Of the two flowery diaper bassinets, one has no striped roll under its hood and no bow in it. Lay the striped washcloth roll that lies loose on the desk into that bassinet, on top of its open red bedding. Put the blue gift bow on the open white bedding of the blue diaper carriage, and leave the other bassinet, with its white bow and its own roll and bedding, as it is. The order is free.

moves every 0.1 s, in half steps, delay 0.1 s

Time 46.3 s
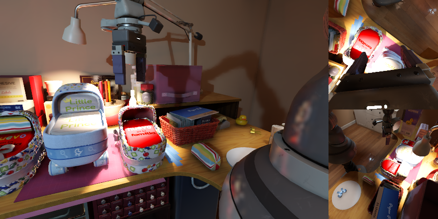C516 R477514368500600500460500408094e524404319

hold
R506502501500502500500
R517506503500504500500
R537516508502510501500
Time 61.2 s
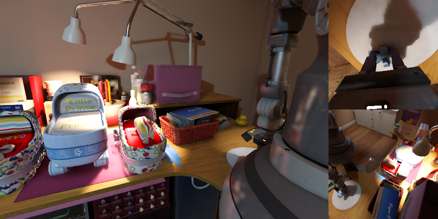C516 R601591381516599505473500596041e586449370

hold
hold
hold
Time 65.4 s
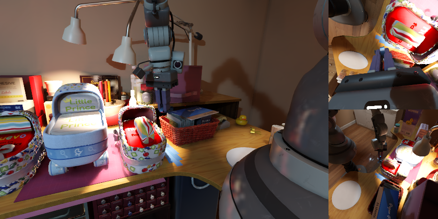C516 R495537383510598515415501552011e495420314

R361496501501472503500
R361498501499474502500
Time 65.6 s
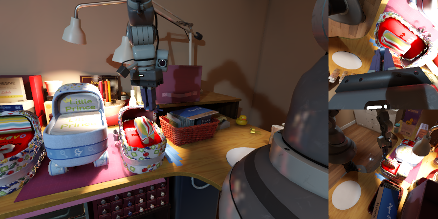C516 R483537383508598515410501544011e492423312

R362500504500474500500
R360500503501474503500
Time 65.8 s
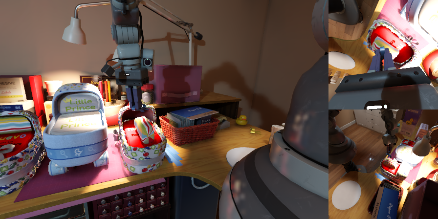C516 R471536383507598516407501537011e488427312

R360500503501472503500
R361500501501472503500
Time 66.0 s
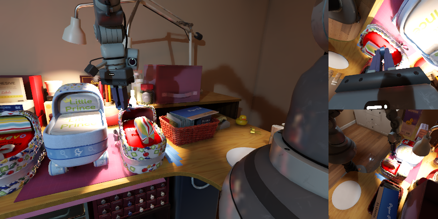C516 R459536384506598516405501530011e485431312

R361500501501474503500
R362502504501476503500
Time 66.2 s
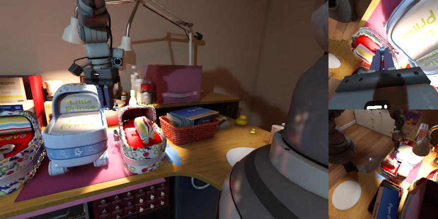C516 R447536384505598517402501522011e482437312

R369508503
R380518505
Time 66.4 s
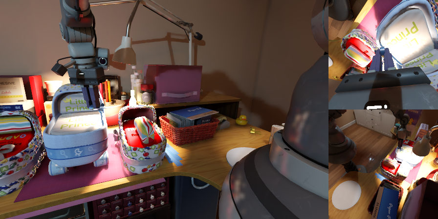C516 R435537384504598517401501515011e478443314

R404536503501498503500
R430552501
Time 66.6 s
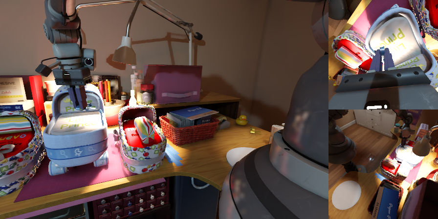C516 R425538384503598517401501513011e476451317

R460560502
R480558502
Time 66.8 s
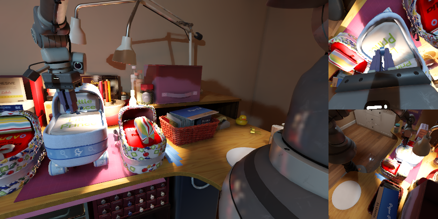C516 R419543384503598517401501513011e474458318

R494546503
R499532502
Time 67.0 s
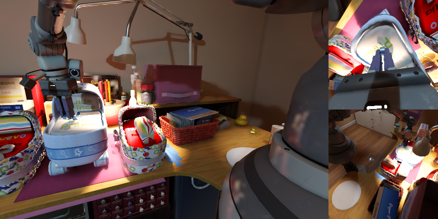C516 R418548384503598517401500513011e473461319

R501516503
hold
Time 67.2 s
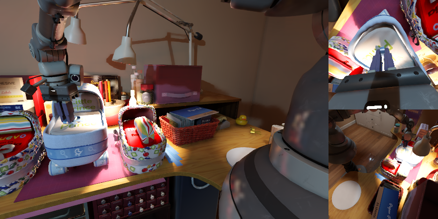C516 R417550384502598517401500513011e473462320

hold
hold
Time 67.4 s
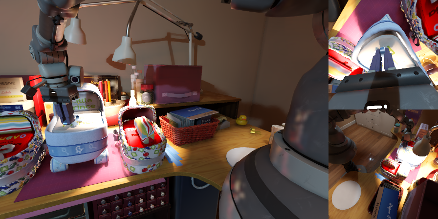C516 R417551384502598517401500513011e473462320

hold
hold
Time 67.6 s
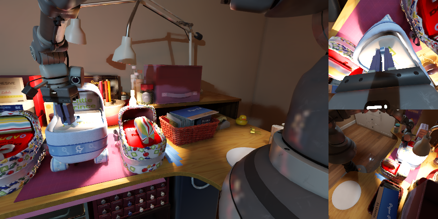C516 R417551384502598517401500513011e473462320

hold
R500498500500500500535
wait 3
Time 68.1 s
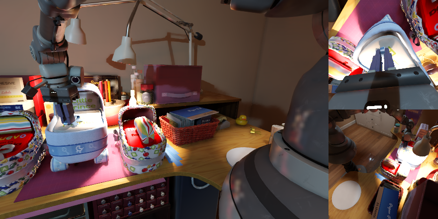C516 R417551385502598517401500513017e473462320

hold
hold
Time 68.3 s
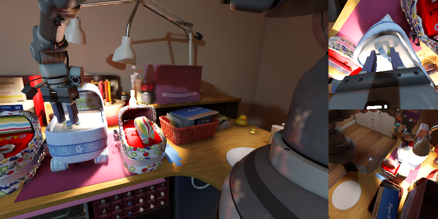C516 R417551385502598517401500513046e473462320

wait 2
R501496498
R501488498
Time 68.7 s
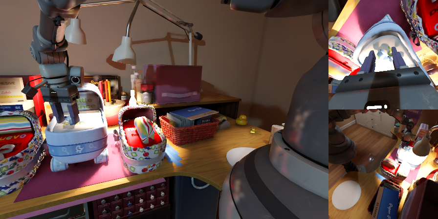C516 R417551384502598517401500513046e473462320

R500472496
R499452490e501476482
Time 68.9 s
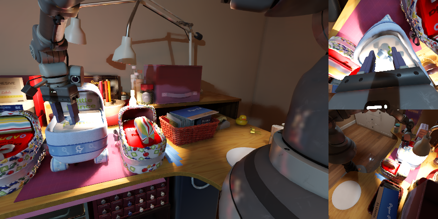C516 R417549384502598517401500513046e473461319

R498436480
R495422465
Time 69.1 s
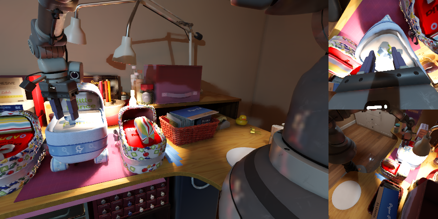C516 R417544383502598517401500513046e473458317

R495422453
R495430449
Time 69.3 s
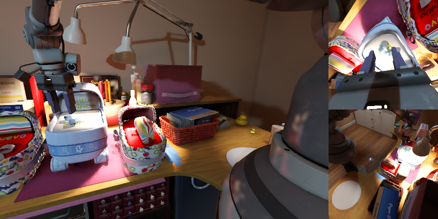C516 R417537379502598517401499513046e474453314

R496450454
R497466466
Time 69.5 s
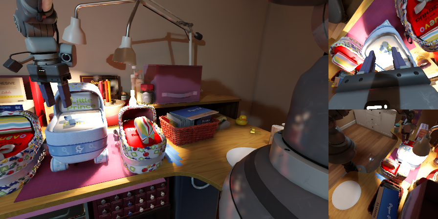C516 R416532375502598518401499513046e475449310

R499480478
hold
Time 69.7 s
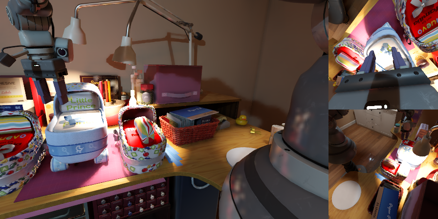C516 R416530373502598518401500513046e475447308

hold
hold
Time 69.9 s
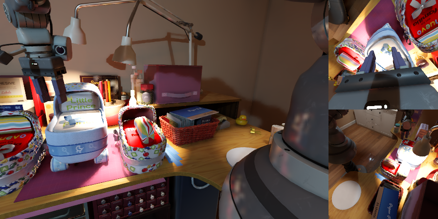C516 R416530372502598517401500513046e475447308

hold
hold
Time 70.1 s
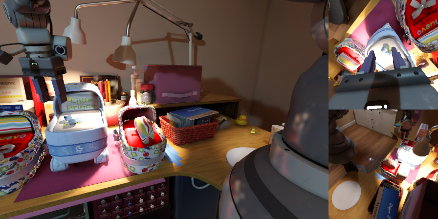C516 R416530372502598517401500513046e475447308

hold
hold
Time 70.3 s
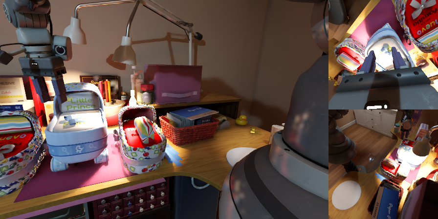C516 R416530372502598517401500513046e475447308

hold
hold
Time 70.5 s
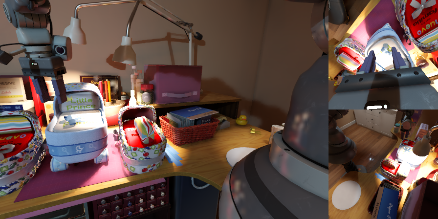C516 R416530372502598517401500513046e475447308

hold
hold
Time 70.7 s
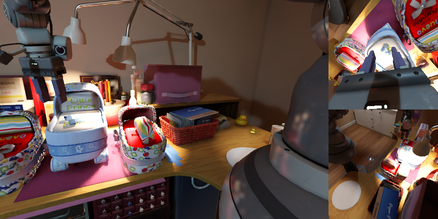C516 R416530372502598517401500513046e475447308

done
